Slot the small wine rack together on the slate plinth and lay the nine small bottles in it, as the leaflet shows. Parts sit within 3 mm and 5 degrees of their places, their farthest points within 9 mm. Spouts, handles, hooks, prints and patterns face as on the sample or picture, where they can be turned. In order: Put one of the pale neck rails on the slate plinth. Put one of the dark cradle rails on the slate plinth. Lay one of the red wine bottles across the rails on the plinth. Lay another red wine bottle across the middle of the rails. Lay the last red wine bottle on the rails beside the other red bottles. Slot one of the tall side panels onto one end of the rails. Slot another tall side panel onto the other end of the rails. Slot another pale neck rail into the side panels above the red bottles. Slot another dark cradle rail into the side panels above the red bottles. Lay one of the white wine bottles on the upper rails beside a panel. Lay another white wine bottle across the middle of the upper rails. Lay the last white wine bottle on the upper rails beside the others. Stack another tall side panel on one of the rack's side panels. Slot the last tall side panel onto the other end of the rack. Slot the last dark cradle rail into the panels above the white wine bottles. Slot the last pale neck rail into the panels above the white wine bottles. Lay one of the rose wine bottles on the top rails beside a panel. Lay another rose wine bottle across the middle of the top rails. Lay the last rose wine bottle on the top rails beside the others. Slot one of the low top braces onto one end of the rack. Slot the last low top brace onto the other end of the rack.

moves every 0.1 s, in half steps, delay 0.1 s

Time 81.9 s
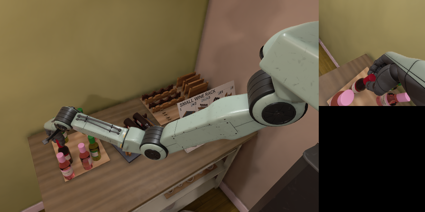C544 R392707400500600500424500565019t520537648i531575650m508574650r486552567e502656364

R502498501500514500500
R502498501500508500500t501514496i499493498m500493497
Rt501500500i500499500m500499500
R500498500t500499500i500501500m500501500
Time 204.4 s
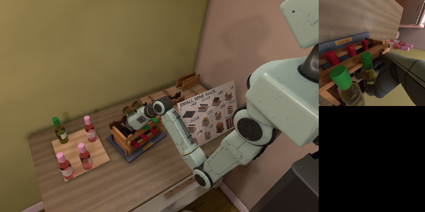C544 R475711445469554579437550441038t519528648i532586650m508586650r487552568e558703362

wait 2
Rt502517496i499491498m500492498
Rt501500500i500500501m500499500
Rt500499500i500501500m500501500
R500500500
Rt500501500i500501500m500501500
Rt500500499i500501500m500501500
Rt500496500i500505500m500505500r500500501
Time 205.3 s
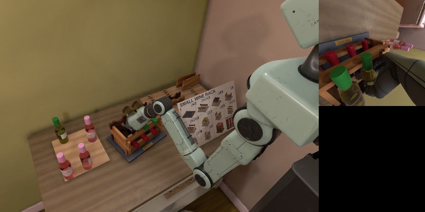C544 R475711445469554579437550441043t518525649i532588650m508587650r487552568e558703362

Rt501492500i500506500m500508500r500498505
R500500500498500499500t501494500i499505500m500505500r500499506
Rt501497500i499501500m500501500r500499506
Ri499499500r500499506
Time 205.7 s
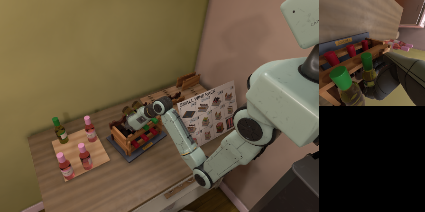C544 R475711445470554578437550441056t519519648i531594650m508594650r487551573e558702362

R501498498t500501500r500498505
R506490485i500499500r500498504
R510482471t500502500i500498500m500498500
R512476465499502502500t500505500i500495500m500494500
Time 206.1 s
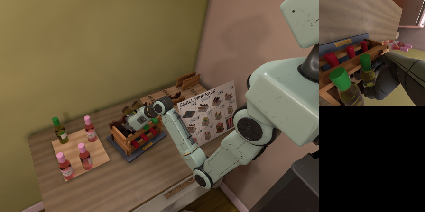C544 R476710442470554578437550441054t519520648i531593650m508593650r487549579e558703362

R509474465498506503500i500495500r500500501
R494476474492514504500t500504500i500495500m501494500
R476480489487522508500t500503500i500496500
R465482498484528509500t500503500
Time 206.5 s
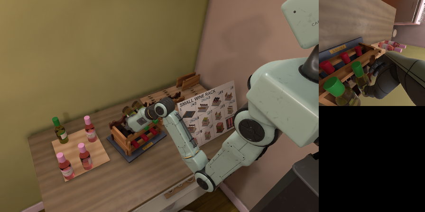C544 R477704436474557578431545444043t519524648i531587650m508586650r487548580e560703359

R460484499483530510500t500504500i500497500m500497499r500500499
R454484500482530512500t500500501i500499500m499500500r499500500
R453486502482528512500t500501500m499500500r499500500
R451488505485528512500i500501500m500501500r500500501
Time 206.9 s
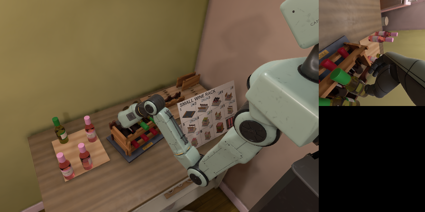C544 R468701436487565574416533457038t520527649i531584650m508584650r486548579e552701364

R449490507485530512500r501500500
R448488506484528513500
R448488506484528513500
R448490506484528513500
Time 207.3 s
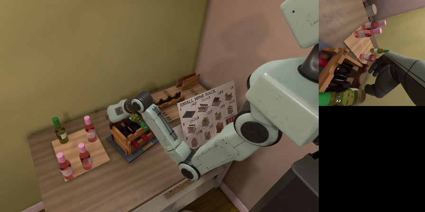C544 R456699437497574568406520474038t520528649i531585650m508584650r487548580e543698368

R448490506484528513500
R448490506484528513500
R451490505484530513500
R449490504484530513500
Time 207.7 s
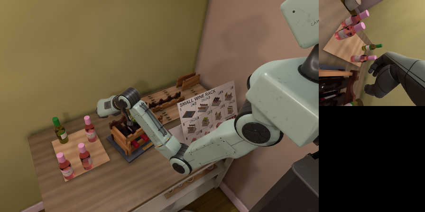C544 R445698438505582557401509495038t520528649i531585650m508584650r487548580e533694372

R449490504484528513500
R448490501485528514500
R448490501485528514500
R448490501485528514500
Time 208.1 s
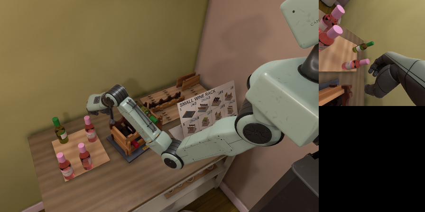C544 R434696438508589545402500517038t520528649i531585650m508584650r487548580e524689375

R450490500485528514500
R448492498485528514500
R448492498484530516500
R448492498484530516500
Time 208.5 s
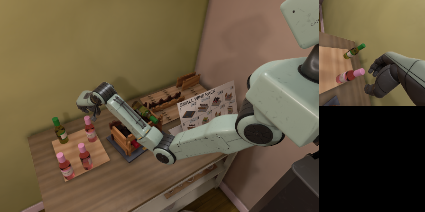C544 R422694437507595532408494540038t520528649i531585650m508584650r487548580e515683377

R448492498485528514500
R448494498485528514500
R447494496487528515500
R447494496487530515500
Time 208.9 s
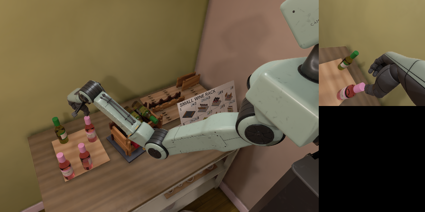C544 R410693436502598519421490561038t520528649i531585650m508584650r487548580e507676378

R447496496486530517500
R447496496486528517500
R447496496487528515500
R450498495487528515500
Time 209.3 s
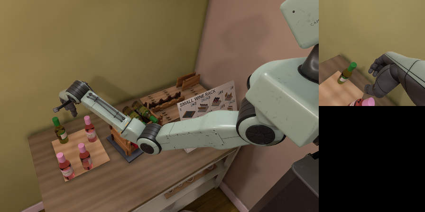C544 R397692435494599508438490578038t520528649i531585650m508584650r487548580e499669378

R451500493486528517500
R453500495486530517500
R455500496486530517500
R459506496487528515500
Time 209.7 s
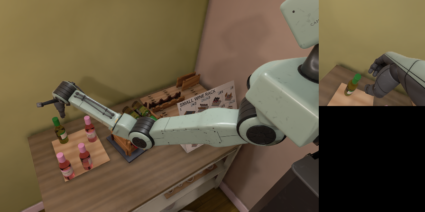C544 R386692433483599500459493591038t520528649i531585650m508584650r487548580e491660378

R463510494487526515500
R472512495488524514500
R479512498490520510500
R488516499495512507500
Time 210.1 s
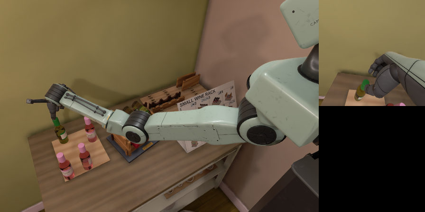C544 R378695432472596495478499598038t520528649i531585650m508584650r487548580e486651378

R497518501498506503500
R500512500
hold
hold
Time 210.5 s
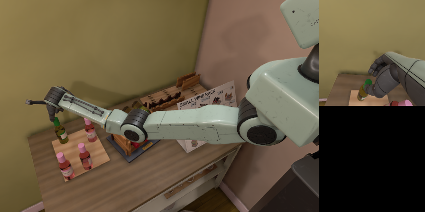C544 R376698432470595494482500598038t520528649i531585650m508584650r487548580e484649378

R500514500
R500528500
R499536502
R500536500
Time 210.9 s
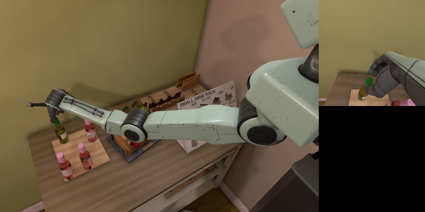C544 R376702432470595494482500598038t520528649i531585650m508584650r487548580e484649378

R502530501
R503524499
R500512500
R500504500
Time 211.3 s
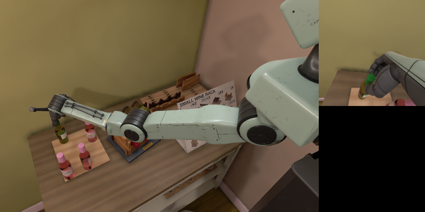C544 R376708432470595494482500598038t520528649i531585650m508584650r487548580e484649378

hold
Rt500501500i500498500m500498500
Rt500505500i500494500m500495500
Rt500508500i500491500m500492500
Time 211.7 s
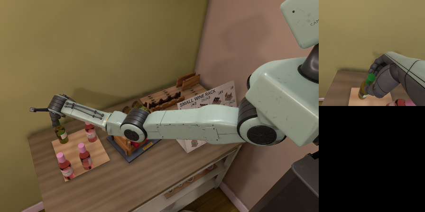C544 R376708432470595494482500598036t520528649i531584650m508584650r487548580e484649378

Rt500511500i500490500m500490500
Rt500510500i500494500m500495500
Rt500498500i500494500m500499500
Rt501511497i499494498m499494498r500500499
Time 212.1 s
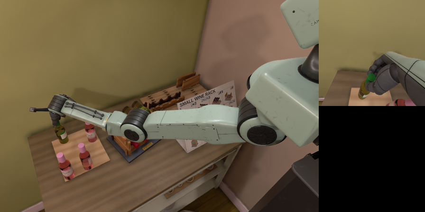C544 R376708432470595494482500598022t520535650i531576651m508576650r487548580e484649378

Rt502523492i498488496m499488495r500500496
R500498500t502525492i498490496
R500488500t502523493i498489497r500500496
R500478500i498489496r500500497
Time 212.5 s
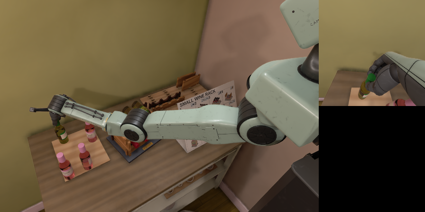C544 R376708432470595494482500598019t520536649i531574650m508575650r487548576e484649378

R500472500t503526491i498487495m500488495r500500497
R500474500t503528490i498486495m500487494r500500497
R500480500t503530489i498485495m500486494r500501497
R502486501m499486494r500501497
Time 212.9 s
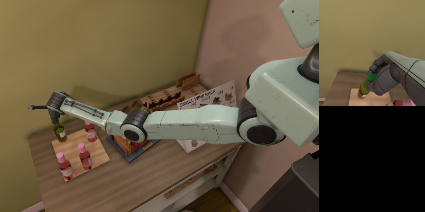C544 R376704432470595494482500598019t520536648i531574650m508575650r487549572e484649378

Rr500501497
Rt503529490
Rt503528490i497486495r499501498
hold
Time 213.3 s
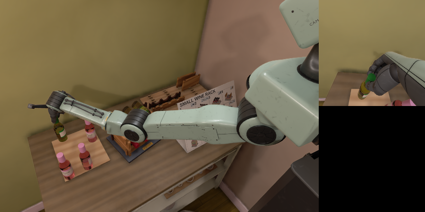C544 R376704432470595494482500598019t519536649i531573650m508575650r487550569e485649378

Rt503526491m500487495r499502499
R501496498i498487495
hold
hold
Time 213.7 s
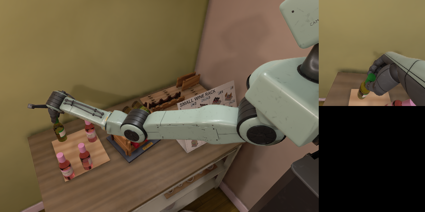C544 R376703432470595494482500598019t520536649i531574650m508575650r486552568e485649378

hold
R509494497502496501500
R517494492502494501500
R529496486500490500500
